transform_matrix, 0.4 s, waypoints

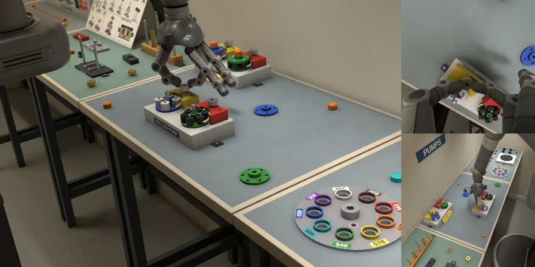R 481 70 84, 0 0 -100, 58 -81 0, 18, tips 0 -23 158, 30 112 167, 0 18 160, -30 114 166. Base. Camera -175 -1113 602, 45 78 -44, 84 -54 -10
matrix: 0.815 0.580 0.002 0.481 0.580 -0.815 0.004 0.070 0.004 -0.002 -1.000 0.084; gripper: 0.018; thumb: 0.000 -0.023 0.158; index: 0.030 0.112 0.167; middle: 0.000 0.018 0.160; ring: -0.030 0.114 0.166
base: 0.000 0.000 0.000

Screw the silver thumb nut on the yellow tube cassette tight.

matrix: 0.822 0.569 0.002 0.481 0.569 -0.822 0.002 0.070 0.003 0.000 -1.000 0.083; gripper: 0.026; thumb: 0.000 -0.027 0.158; middle: 0.000 0.021 0.160
